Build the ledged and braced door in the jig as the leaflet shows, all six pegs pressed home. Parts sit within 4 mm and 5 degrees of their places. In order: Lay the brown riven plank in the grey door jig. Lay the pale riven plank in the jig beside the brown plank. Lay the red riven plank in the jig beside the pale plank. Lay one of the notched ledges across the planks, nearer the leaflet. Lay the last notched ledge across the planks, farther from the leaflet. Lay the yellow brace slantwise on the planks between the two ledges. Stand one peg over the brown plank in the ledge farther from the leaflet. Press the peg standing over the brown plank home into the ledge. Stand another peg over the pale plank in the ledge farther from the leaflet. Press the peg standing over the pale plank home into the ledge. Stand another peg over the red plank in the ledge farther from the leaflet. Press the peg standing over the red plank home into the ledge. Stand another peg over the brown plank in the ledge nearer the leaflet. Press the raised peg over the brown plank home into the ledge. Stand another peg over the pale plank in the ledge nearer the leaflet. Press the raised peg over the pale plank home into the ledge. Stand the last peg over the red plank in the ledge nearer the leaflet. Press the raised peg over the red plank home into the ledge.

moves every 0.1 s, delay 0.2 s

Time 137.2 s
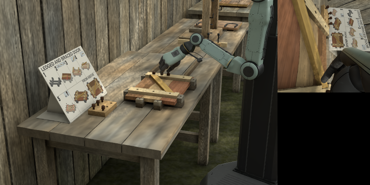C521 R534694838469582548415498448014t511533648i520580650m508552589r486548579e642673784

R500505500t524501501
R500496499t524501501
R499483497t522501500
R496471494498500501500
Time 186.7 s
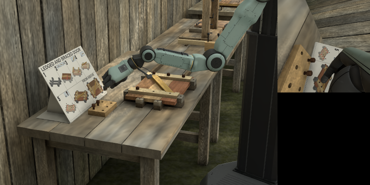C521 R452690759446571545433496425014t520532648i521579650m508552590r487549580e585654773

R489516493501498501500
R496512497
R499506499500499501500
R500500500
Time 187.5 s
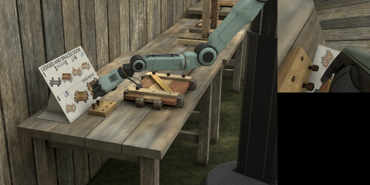C521 R445697755443569545436496423014t520532648i521579650m508552590r487549580e579649771

R500512501
R500510500
R500509500
R500507500i500499500
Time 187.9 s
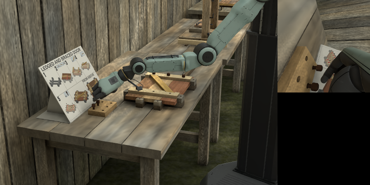C521 R445702755443569545436496423014t520532648i521579650m508552590r487549580e579648771

R500505500t500504500i500496500
R500503500
Rt500504500i500496500
R501501500t500503500i501496500
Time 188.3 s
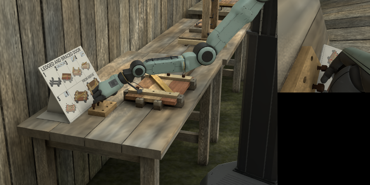C521 R445704755443569545436496423010t520535648i521576650m508552590r487549580e578648771

Rt500503500i501496500
Rt500503500i501496500
Ri500496499
Rt501512497i502488496m500500497r500500497
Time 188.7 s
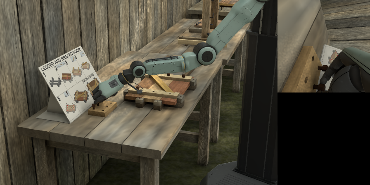C521 R445704755443569545436496423006t520538648i521573650m508552590r487549580e578648771

Rt502521493i503479492m500499496r500500496
Rt503524491i504478491
Rt503524491i504476491m500500496r500500497
R500499500m500500496r500500497
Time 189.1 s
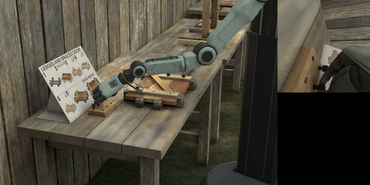C521 R445704755443569545436496423002t520540648i521571650m508552586r487549576e578648771

R500496500t502522492m500500496r500500497
R500493500i505475490m500500496r500501497
R500489500m500500496r500501497
R500485500
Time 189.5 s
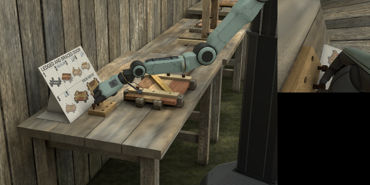C521 R445703755443569545436496423002t520541648i521572650m508552582r487549573e579648771

R502484501t502515494m500501497r500501497
R505485502500501500500t502514495
R515485505500502500500t500493503i495507503m499500512r500498510
R526486508500504500500t500496503i496505503r500498511
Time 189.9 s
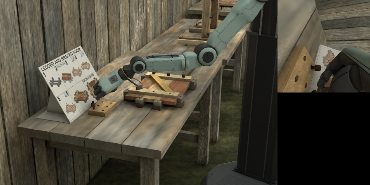C521 R446697756443569545436496423000t520549645i526561647m508553578r487550569e580650771

R536487511501506500500t500498503i497503502
R543488512501506500500t500502501i499498501m500501502
R538492511501506499500t500504500i500496500
R520497506t500504499i500496499
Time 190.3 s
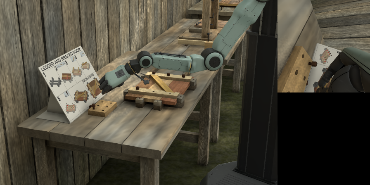C521 R461690761446569549431496428000t520546649i522566651m508552590r487548580e595660773

R504500502t501514496i502487495m500500497r500500497
Ri502487495m500500496r500500496
R500498500500500500500t501505498i501495498m500500496
R501491499t501502499i501498499m500500496r500500497
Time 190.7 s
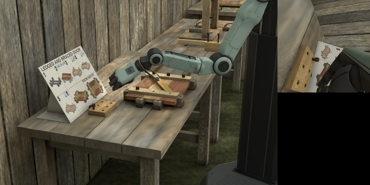C521 R466689762448569551428497430000t519549648i522563650m508553588r487548578e599662774

R499486498500499500500i501498499r500500497
R490486493500494500500t500497500i500503500m500499500r500500499
R480490487500489500500t500489501i498511501m500500504r500500504
R473498482500486500500t500484500i498515500m500500506r500500506
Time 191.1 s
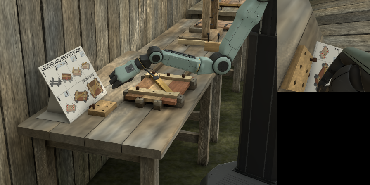C521 R466685761447569550430497429000t520549648i523564650m508553583r487548574e597661774

R470507480499484500500t500487500i498513500m500500503
R470512480499483500500m500500502
R471514481499484500500t500498500
R475517483499486500500
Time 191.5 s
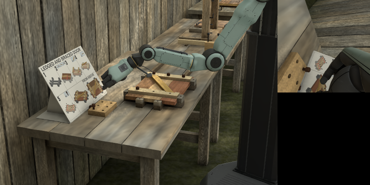C521 R453686753437569537447497415013t519533648i521579650m508552588r487548579e585653773

R479519486499488500500
R485518490499491501500
R492516495500495501500
R497511498500498500500
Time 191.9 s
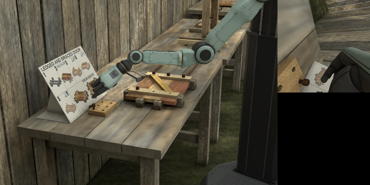C521 R442694744431569523466497406015t519532648i520580650m508552589r487548580e573644773

R500505499
hold
hold
R500500500
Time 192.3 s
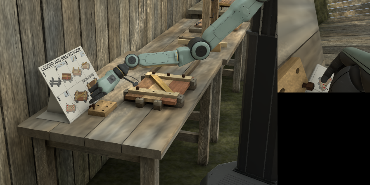C521 R441697744431569521468497405015t519532648i520580650m508552589r487548580e572642773

R500505500
R500509500
R500511501
R500510501
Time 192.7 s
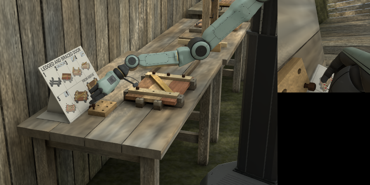C521 R441700744431569521468497405015t519532648i520580650m508552589r487548580e571641773

R501509500
R501507499t500502500i500499500
R500505499t500505500i500495500
R500503500
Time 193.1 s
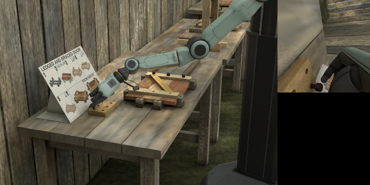C521 R441704744431569521468497405014t519533648i521580650m508552589r487548580e570640773

Rt500504500i500495500
Rt500503500i501495500
Rt500503500i501495500
Rt500503500i501495500
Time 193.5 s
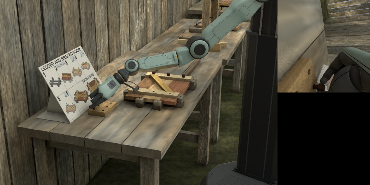C521 R441704744431569521468497405005t520538648i521573650m508552589r487548580e570640773

Rt500503499i500496499
Rt501512496i502487495m500500497r500500497
Rt502521492i504478491m500500496r500500496
Rt502524491i504477490
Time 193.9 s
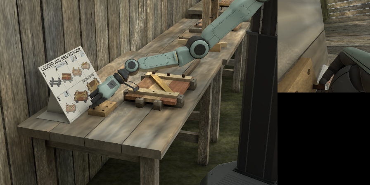C521 R441704744431569521468497405003t520539648i522570650m508552588r487548578e570640773

Ri504477491m500500496r500500497
Rt503523492m500500496r500500497
R500499500m500500496r500500497
R500497501i501476490m500500496r500501497
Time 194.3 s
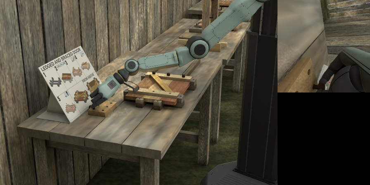C521 R441704744431569521468496405002t520541648i525571650m508552583r487549574e570640773

R501493501m500500496r500501497
R501488501
R501485500m500501497r500501497
R501485500
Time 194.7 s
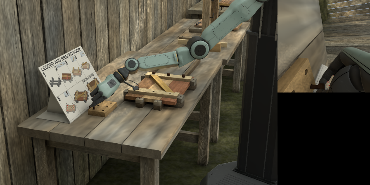C521 R441700744431569521468496405002t519541648i522571650m508553578r487550570e571641773

R503486501
R511486505500503500500t504523492m500501499r500502499
R520487509500506500500
R527489511500507500500
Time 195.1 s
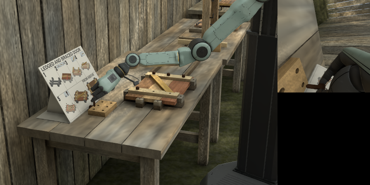C521 R443695745431569522466497406002t519541648i522570650m508554576r487551568e575645774

R531490513500508500500
R534492514500510500500
R538493516500511500500
R543493518501512500500
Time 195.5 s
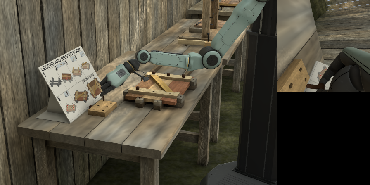C521 R459690752435569532453496412003t520541648i522570650m508554576r487552568e590657775

R545493519501513500500
R545494519500513500500
R544495519500513500500
R544495520501513500500
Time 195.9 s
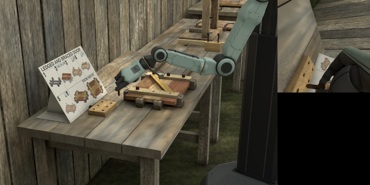C521 R477687760441569542439496421003t520541648i522570650m508554576r487552568e608666777

R545495520501513499500
R545495519501512499500
R544497519501512500500
R542499518501513500500
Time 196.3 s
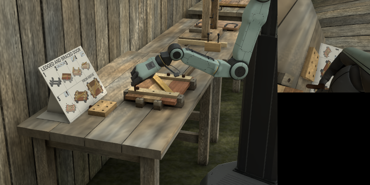C521 R497684770450569552426496433003t520541648i522570650m508554576r487552568e625671779

R536501516501511499500
R529503513500508499500
R518508508500506499500
R508511504
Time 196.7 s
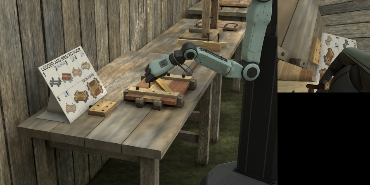C521 R515685778459569559415496447003t520541648i522570650m508554576r487552568e639673782

R502508501501501500500
hold
hold
R501500500
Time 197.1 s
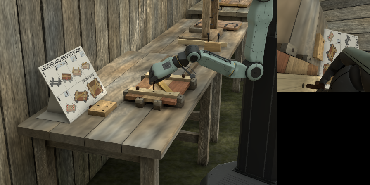C521 R516687778460569561415496448003t520541648i522570650m508554576r487552568e642673782

R501502501499500501500
R501504501498500503500
R501505501
R501505501499500501500
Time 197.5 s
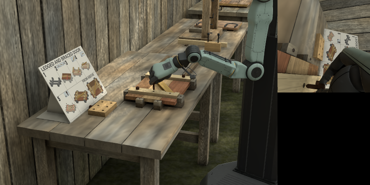C521 R516688779459569560415494448003t520541648i522570650m508554576r487552568e643673783

R500506500
R500507500
R500507500
R500506500
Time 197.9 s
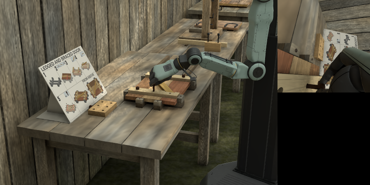C521 R516691779458569559415493448003t520541648i522570650m508554576r487552568e645673783

R500506500
R500506500
R500507500
R500507500
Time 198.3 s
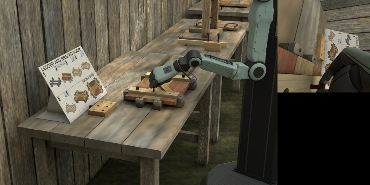C521 R516693779458569559415492448003t519541648i522571650m508554576r487552568e645673783

hold
Rt506523492i504477491
hold
hold
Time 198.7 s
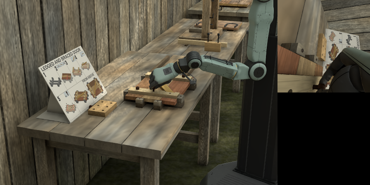C521 R516694779458569559415492448003t519541648i522571650m508554576r487552568e645673783

Rt503512497i502488496
Rt499500500i499500500
hold
Rt500499500i500501500
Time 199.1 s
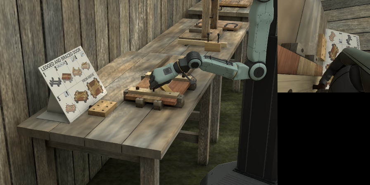C521 R516694779458569559415493448005t519539648i521572650m508554576r487552568e646673783

hold
Rt501499500i500501500
Rt501495499i500505499m500500501r500500501
Rt501493500i499507499m500501504r500498505
Rt500495501m500498508r500499506
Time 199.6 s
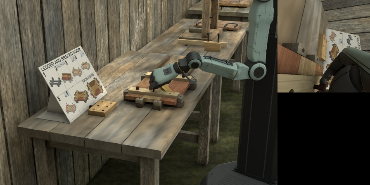C521 R516695779458569559415493448008t519537648i521574650m508554576r487552568e646673783

R500500500t500498501i499502501m500498509r500499506
Rm500499507r500499506
Ri500499500m500501504r500498505
R500498500m500500503r500498504
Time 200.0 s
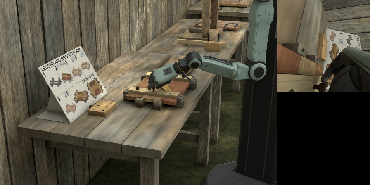C521 R516695779458569559415493448015t519532649i520580650m508552585r487551575e646673783

R500497500
R500493500m500500502
R500489500m500500501
R499487499
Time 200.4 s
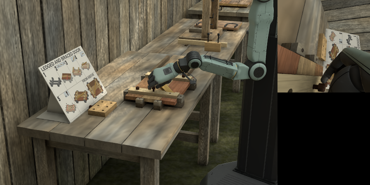C521 R516694779458569559415493448015t519532649i521579650m508552588r487548579e645673783

R497488498
R494491495
R489496492
R488500492
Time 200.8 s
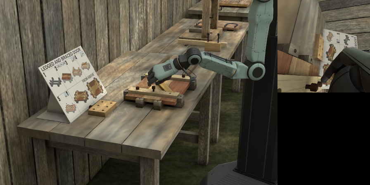C521 R515689778458569559415493448015t519532649i521579650m508553589r487548580e642673783

R492503494
R496505497
R499507499
R501509500
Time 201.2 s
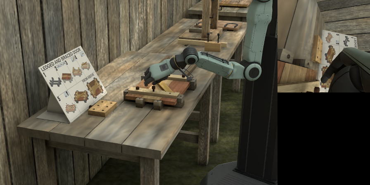C521 R511689775459569559415493448015t519532649i521579650m508553589r487548580e638673781

R501512499
R500513499t506500500
R500514499t510500501
R501515498t513500501
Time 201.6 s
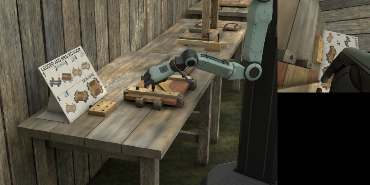C521 R511692775458568560415493448015t510533648i521579650m508553589r487548580e639673782

R501518498t517501501
R501518499t521501501
Rt525502502
Rt528502502
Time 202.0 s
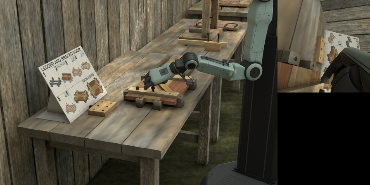C521 R511694774458567561415493448015t504532646i521579650m508553589r487548580e639673782

Rt529502501
Rt528503501
R500507501t529503500
R500502501t529503500
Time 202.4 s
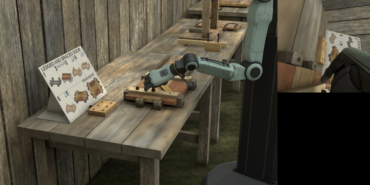C521 R511694774458567561415494448015t512532648i521579650m508553589r487548580e639673782

R500493500
R502482499t524503499
R511475500
R525474503t494499500
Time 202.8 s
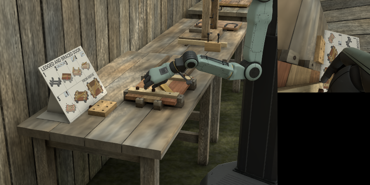C521 R511691775458568560415494448013t531534649i521579650m508553589r487548580e638673781

R534482506t481498501
R536494506t481498501
R530501505
R521502503
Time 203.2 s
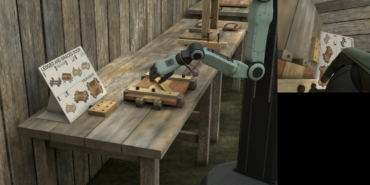C521 R522682776458569559415492448013t527534649i521579650m508553589r487548580e649673784

R513502502t498500500
hold
hold
hold
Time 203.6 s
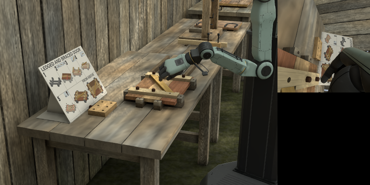C521 R531682777458569559415493448014t520533649i521579650m508553589r487548580e655672787

hold
B505500500
B515500501
B526500502
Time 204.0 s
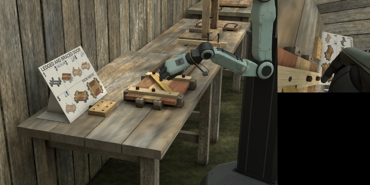C521 R531682777458569559415493448014t519533649i521579650m508553589r487548580e655672786

B535500503
B542500504
B548500504
B554500504
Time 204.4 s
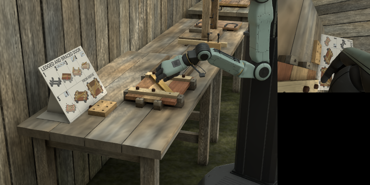C521 R523682767458569559415493448014t519533649i521579650m508553589r487548580e646672775

B557500505
B557500505
B556500505
B554500504
